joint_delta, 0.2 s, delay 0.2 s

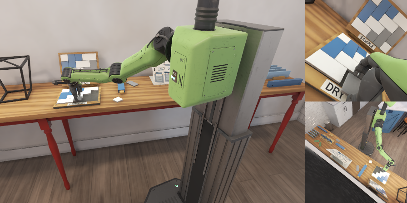R joints 33 44 47 -82 76, 449 -656 48, -5 3 -100, -21 -98 -2, 45, tips 15 17 124, 24 77 125, 7 77 125, -11 43 56. Torso joints 723. Base. Camera 439 467 628, -37 -78 -51, -91 42 2

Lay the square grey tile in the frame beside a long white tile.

R503496474527503485t501514498i499493499m500493499r500500500 B500500500
